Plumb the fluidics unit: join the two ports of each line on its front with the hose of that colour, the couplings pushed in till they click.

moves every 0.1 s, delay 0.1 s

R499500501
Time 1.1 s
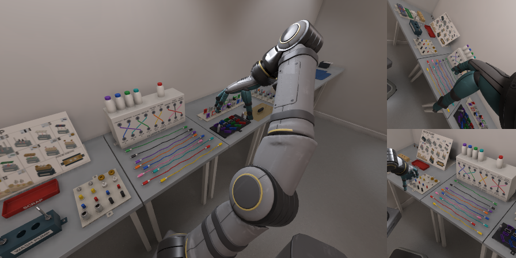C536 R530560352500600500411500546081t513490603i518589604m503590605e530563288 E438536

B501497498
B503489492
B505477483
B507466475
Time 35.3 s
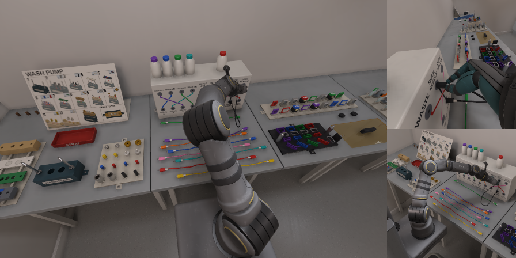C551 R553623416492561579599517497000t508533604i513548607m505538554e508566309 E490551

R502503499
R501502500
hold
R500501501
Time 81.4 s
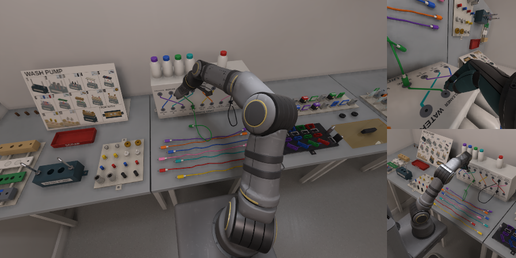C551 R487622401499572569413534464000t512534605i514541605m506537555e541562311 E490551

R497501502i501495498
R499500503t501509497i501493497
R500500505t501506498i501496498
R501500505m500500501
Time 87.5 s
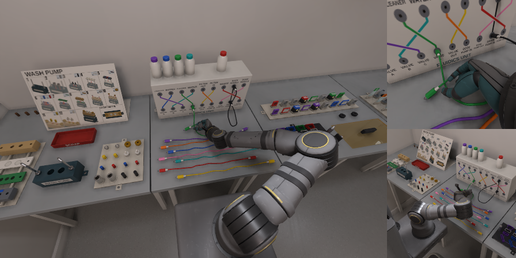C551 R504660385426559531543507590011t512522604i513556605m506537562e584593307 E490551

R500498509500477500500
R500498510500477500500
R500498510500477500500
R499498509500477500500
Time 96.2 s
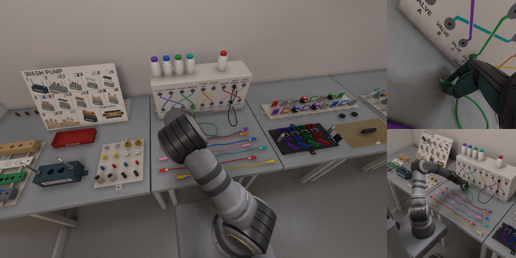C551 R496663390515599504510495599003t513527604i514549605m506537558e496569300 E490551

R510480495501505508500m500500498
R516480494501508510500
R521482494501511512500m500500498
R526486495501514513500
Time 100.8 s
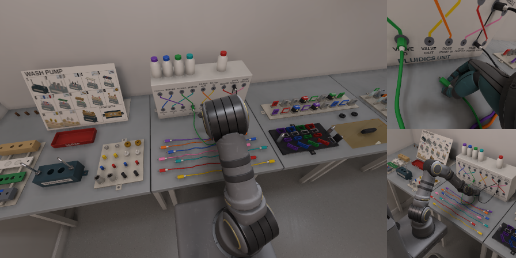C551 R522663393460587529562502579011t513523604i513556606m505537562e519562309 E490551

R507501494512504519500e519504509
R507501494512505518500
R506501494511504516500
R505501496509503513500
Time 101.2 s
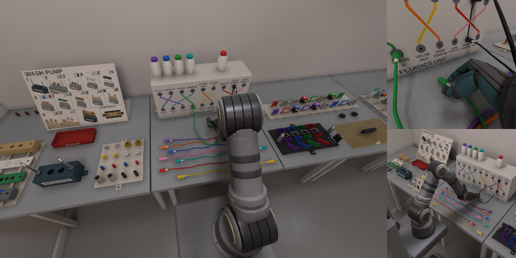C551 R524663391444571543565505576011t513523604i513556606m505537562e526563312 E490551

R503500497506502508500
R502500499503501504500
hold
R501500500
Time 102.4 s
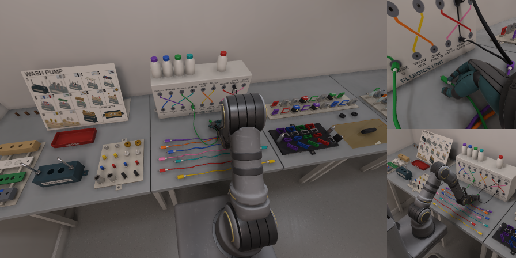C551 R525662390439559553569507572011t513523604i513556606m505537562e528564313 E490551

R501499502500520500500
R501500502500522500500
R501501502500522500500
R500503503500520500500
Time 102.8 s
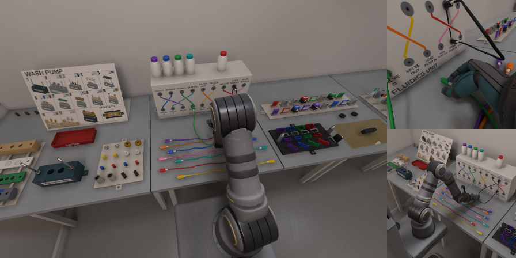C551 R526662391452559565583507556011t513523604i513556606m505537562e521564312 E490551

R500505503500516500500
R499509503500511500500
R499511504
R500510503i499500499
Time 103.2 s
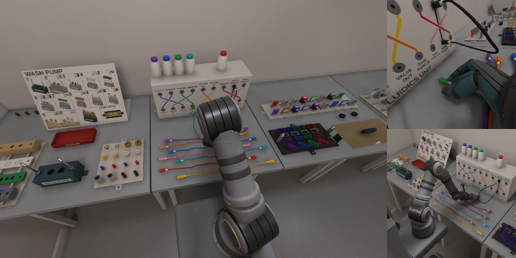C551 R526663392466559573592507538011t513523604i513556606m505537562e514566312 E490551

R500507503
hold
R500502500
Ri499501501
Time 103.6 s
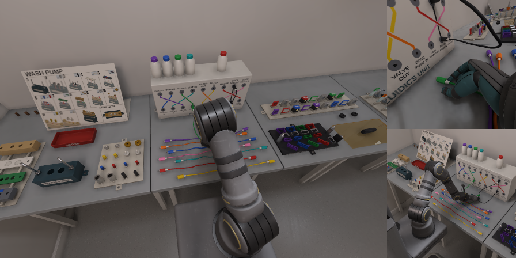C551 R526666393467559574593506536010t513523604i513555605m505537563e513569313 E490551

Ri499502501
hold
hold
R500501501499502501500
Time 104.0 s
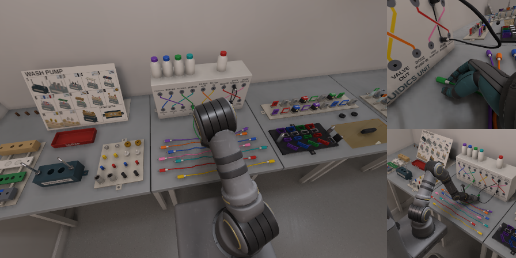C551 R526666393468559574593506536010t513523604i513555605m505537563e513569313 E490551

R500499502499505501500
R500499503499510500500i499503500
R501499504500513500500
R500501503500512500500
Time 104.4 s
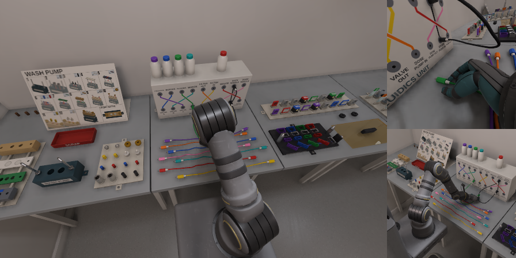C551 R526665394471559575595507531011t513523604i513555605m505537563e512569313 E490551

R500503502500508500500
R500503501i500500501
hold
hold
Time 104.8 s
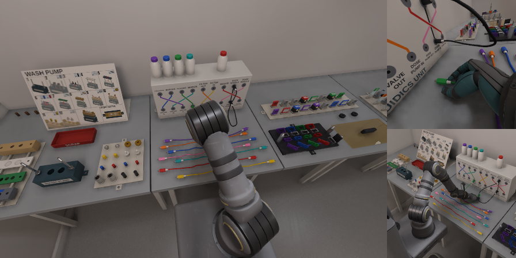C551 R527666395480559578598506520011t513523604i513556605m505537563e509571313 E490551

Ri499501500
hold
Rt500502500i499497500
Rt500504500i500495500
Rt500504500i500495500
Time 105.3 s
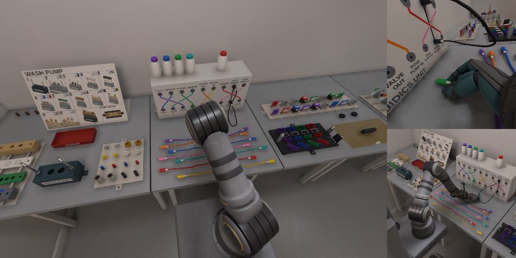C551 R527666395481559578598506520010t513523604i513555605m505537563e508571313 E490551

Rt500504500i500493499
Rt500504500i500494500
Rt500504500i500494500
Rt500504500i501495500
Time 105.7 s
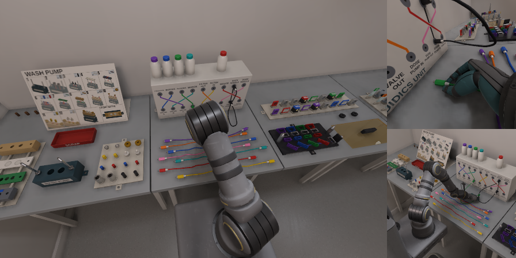C551 R527666395481559578598506520002t513528604i514549606m505537563e508571313 E490551

Rt500504500i501494499
Rt500502499i500495498
Rt500507498i501490497m500500498
Rt500508498i501490497m500500497
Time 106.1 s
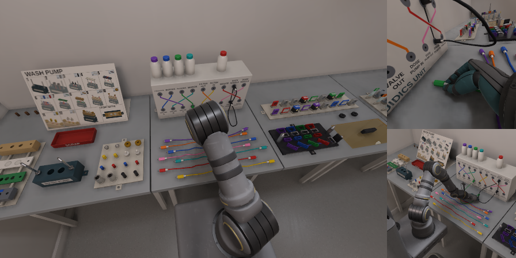C551 R527666395480559578598506520000t513530605i514546606m505537563e508571313 E490551

hold
Rm500500497
Rt501509498i502490497m500500497
hold
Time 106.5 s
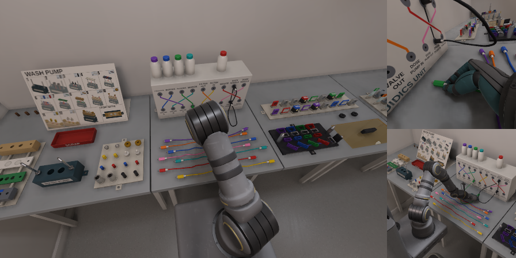C551 R527666395480559578598507520000t513530605i514544606m505537559e509571313 E490551

hold
Rt500509497m500500497
hold
R500498500
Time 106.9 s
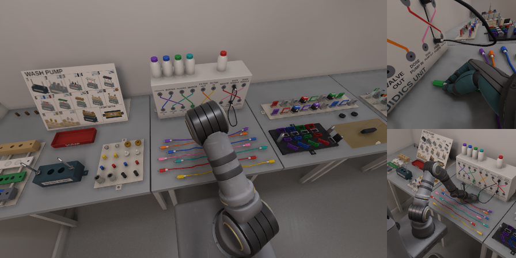C551 R527666395480559578598507520000t514530605i515544606m505537556e509571313 E490551

R500495499
R498488498500500500500
R494479497500501500500t500508498i500492497
R486470496501502500500t500507498i500493497m500500501
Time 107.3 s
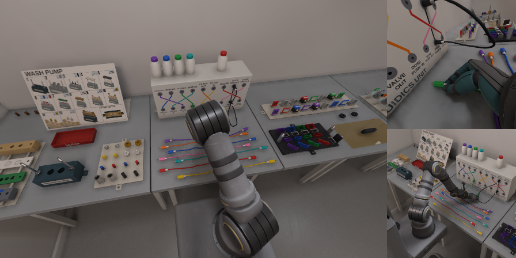C551 R526664394480559578598507520000t513530605i515544606m505537555e509570312 E490551

R477462494501503499500m500500502
R468456493501505498500i501493498
R461453492500506498500
R456452492500506498500
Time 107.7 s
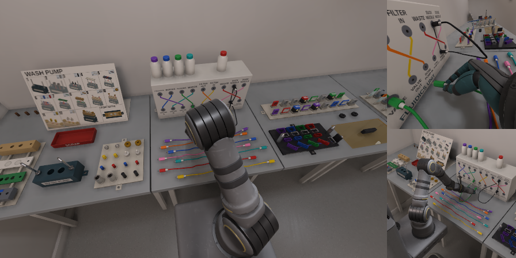C551 R518650392484559580599505516000t512530605i514545606m505537556e509563304 E490551

R453453492500506499500
R452455493500506498500t501508498i501492497
R452457494500506498500i501491497
R456463499500506498500i501492497
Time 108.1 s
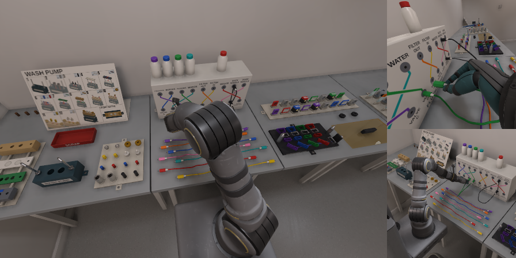C551 R502634389491559580600503509000t512529605i514544606m505537557e509558297 E490551

R461471504500506499500t501507498i501493498
R471481512500506499500
R479489518500504499500
R489495519501503499500
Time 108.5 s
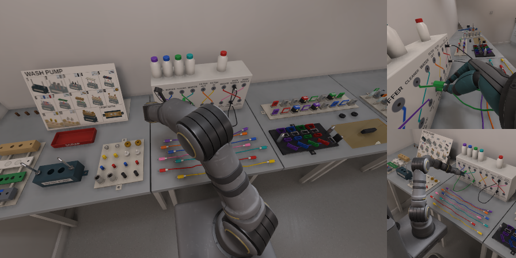C551 R489625391498559581600501501000t512529605i514544606m505537557e506559297 E490551

R495499517501502499500
R498500512
R500500507
hold
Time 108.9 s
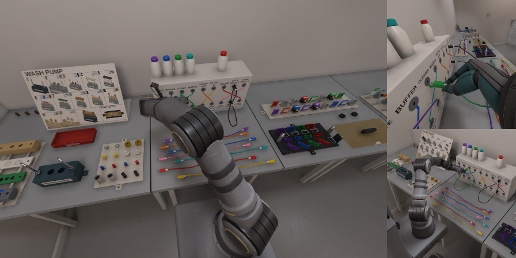C551 R487624396501559581600500499000t512529605i514544606m505537557e503564301 E490551

hold
R501500501
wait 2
R503499501
R505498503
R505498504
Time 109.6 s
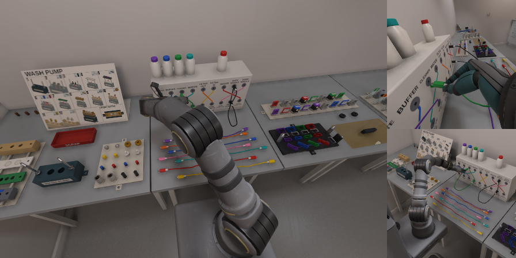C551 R487624397501558581600500499000t512529605i514544606m505537557e503565301 E490551

R502499505
R500499505
R500500506
R500500506
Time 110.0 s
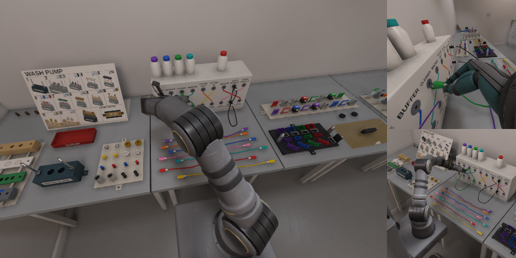C551 R488624398501558581600500499000t512529605i514544606m505537557e503565302 E490551

R500500505
hold
hold
hold
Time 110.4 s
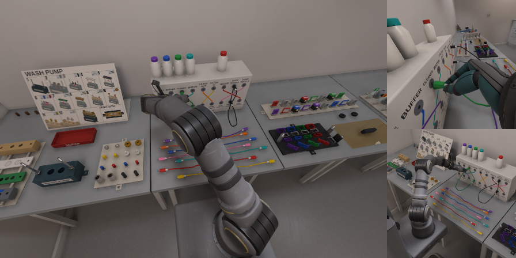C551 R487624400501559581600500499000t511529605i514544606m505537557e502566303 E490551

Rt502508498i501492498
R501500503t502509498i501491497
R502499506t502510497m500500499
R502499509i502490496
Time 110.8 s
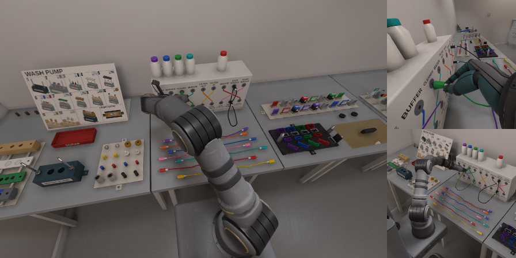C551 R487624400501559581600500499000t511530605i514544606m505537557e502566303 E490551

R502499510m500500498
R501500509e496505502
R500500509
R498501509
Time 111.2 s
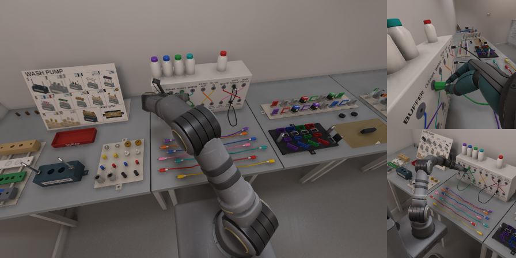C551 R488623402501559581600500499000t509532604i514545606m505537555e502567304 E490551

R498501509
hold
hold
hold
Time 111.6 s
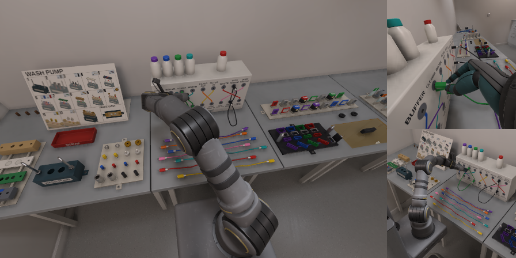C551 R487623402501559581600500498000t508532604i514546606m505537555e501568305 E490551

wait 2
R497501508
R496500509
R496500512
R496501514
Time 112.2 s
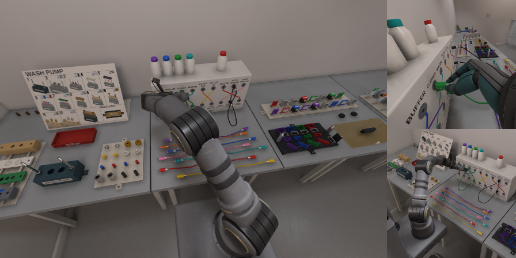C551 R487623403501559581600500498000t508533604i514547606m505537555e501568305 E490551

R497502514
R497501514
R499502511
R501503507
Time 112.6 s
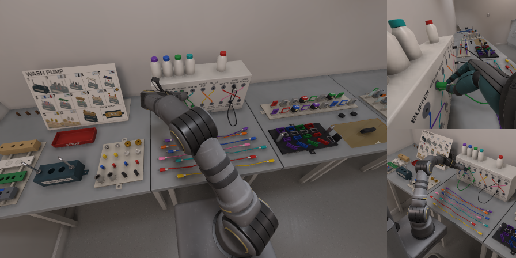C550 R486623404502559581600500498000t507533603i513548606m505537555e500569307 E490551

R503503502
R504503498
R504502499
hold
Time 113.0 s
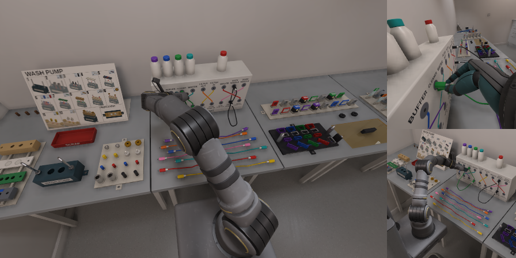C551 R487623402501558581600500499000t509531604i514545606m505537555e501568304 E490551

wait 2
R502499499t504507498i501492497
R501496497t504502499i500500499m500500503
R501492492500499499500t503495500i498509500m500500505
R500488488t502494500i498512500m500501506
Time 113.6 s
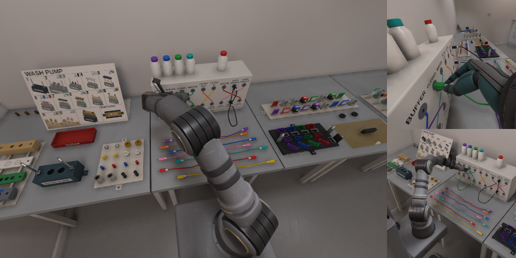C551 R488623402501558581600500499000t510529605i515544605m505537555e502567303 E490551

R499488483500496496500t501493500i498511500m500500503
R498490481500494493500m500500502
R497495478500490489500m500500501
R495498476501488487500m500500502
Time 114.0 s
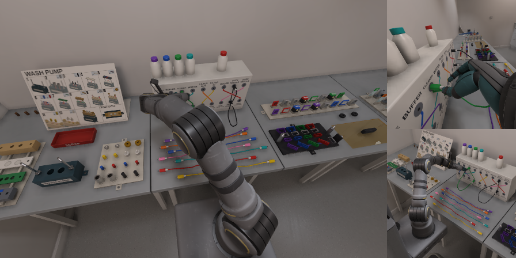C551 R487620396500558581600496503010t513523604i513555605m505537560e503562299 E490551

R495502475501486485500
R494503475502484484500
R494504474503483485500
R494505473504483486500
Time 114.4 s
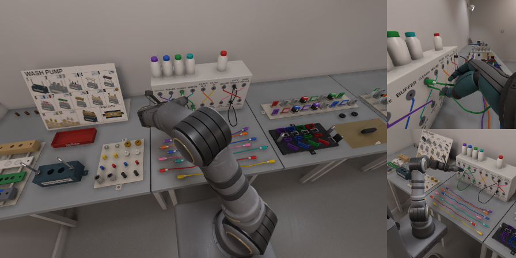C551 R485619388497557582596479518011t513523604i512556605m505537562e505558293 E490551

R494505471504482487500
R494505471505482487500
R494506471505481488500
R494507472505481489500
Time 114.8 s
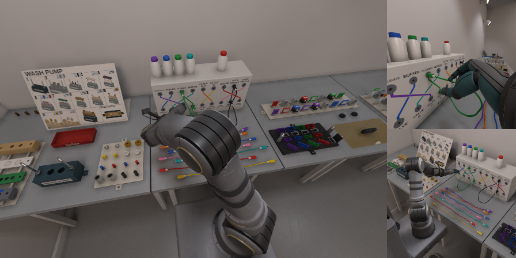C551 R483621378488554583585462537011t513523604i512556605m505537562e507554287 E490551

R495509476505481492500
R497512481504480494500
R499517488502479497500
R501522493500479500500
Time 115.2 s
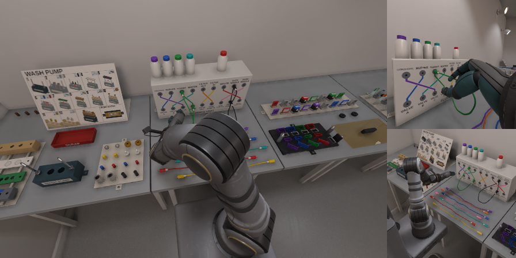C551 R480624369475551582570451552011t513523604i512556605m505537562e509552284 E490551

R503525498498478502500
R503527500496478503500
R503528502494478504500
R503527502493478504500
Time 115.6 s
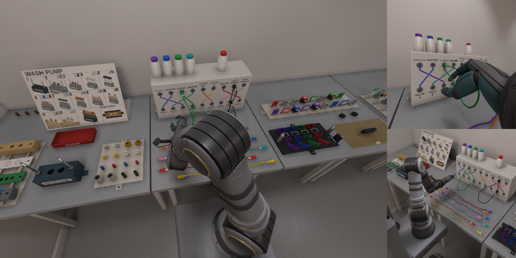C551 R480632367454551573554452569011t513523604i512556605m505537562e509553286 E490551

R503525503492479504500
R503523503490480505500e501507517
R502522503487482505500
R501521502485483505500
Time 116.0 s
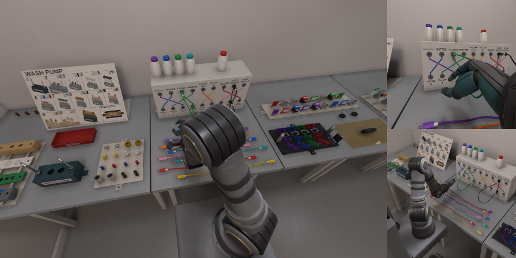C551 R480641367436554554538461584011t513523604i512556605m505537562e509555293 E490551

R502520502484484505500
R502519503484484504500
R502519503484484503500
R502519503483484502500
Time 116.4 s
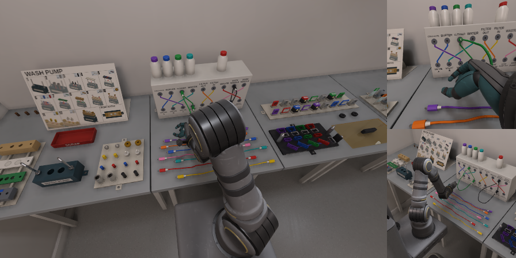C551 R480648367424558530522479595011t513523604i512556605m505537562e512557298 E490551

R501519503484484502500
R500518503485486501500
R499516502488488500500
R498513501491491500500
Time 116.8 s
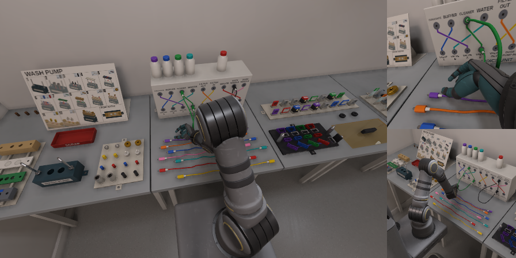C551 R480655368419559504504498600011t513523604i512556605m505537562e515560305 E490551

R497510500
R496508500497498500500
R497505500
R498503500
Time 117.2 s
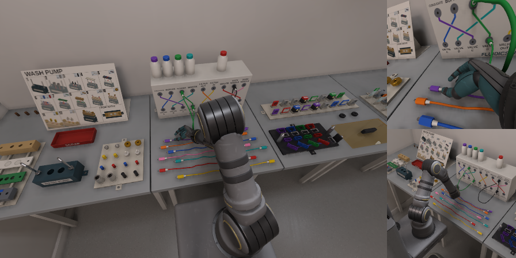C551 R479659367420559493496506600011t513523604i512556605m505537562e515563308 E490551

R499501500
hold
hold
hold
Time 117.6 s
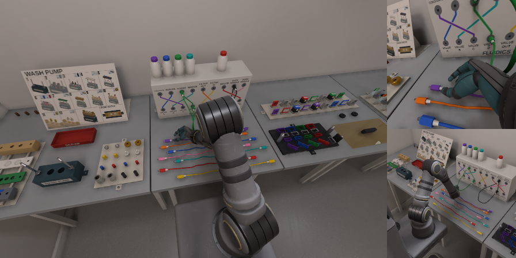C551 R478660367420559493496507600011t513523604i512556605m505537562e515564309 E490551

R497501500500499500500
R493503499
R488506498
R486509498
R487511498
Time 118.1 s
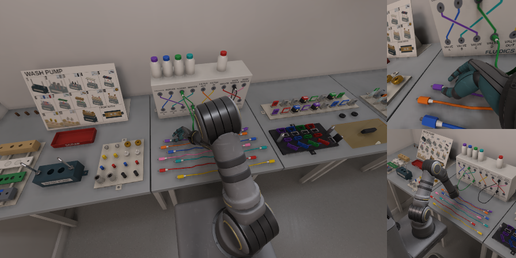C551 R475662367420559492495507600011t513523604i512556605m505537562e514564309 E490551

R491513499
R495510500
R498507500
hold
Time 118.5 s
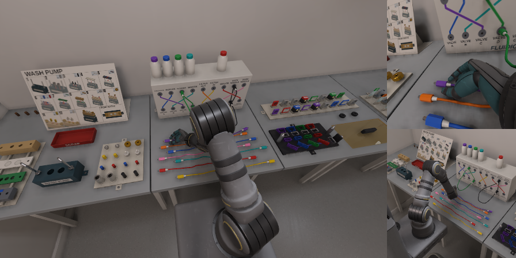C551 R472665366420559492495507600011t513523604i513556605m505537562e511567311 E490551

hold
hold
Rt500505500i500497500
hold
hold
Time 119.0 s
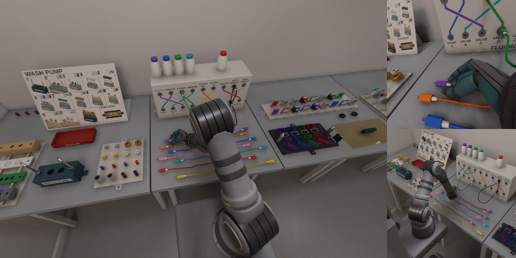C551 R472666367420559492495506600009t513525604i513555605m505537562e511568311 E490551

Rt500504500i500497500
Rt500504500i500497500
Rt500504500
Rt500501500i499500500
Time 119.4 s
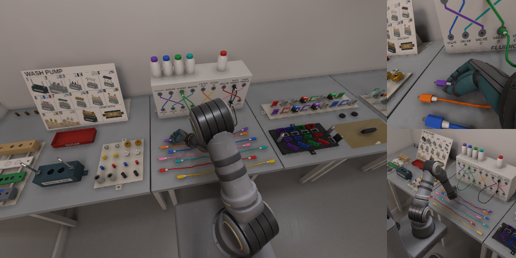C551 R472666367420559492495506600003t513529605i513552605m505537562e511568311 E490551

Rt500504499i500496499m500500499
Rt500505498i501494498m500500497
Rt500507498i501493498
Rm500500497
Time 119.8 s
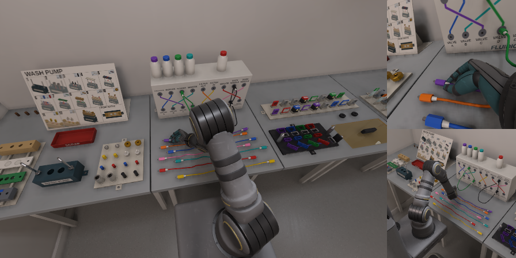C551 R472666366420559492495507600000t513532604i514549604m505537560e511568311 E490551

Rt500502500i500498500m500500497
Rt500502499
Rt500503499i500497499m500500497
Rt500505499i500496499
Rt500505499m500500498
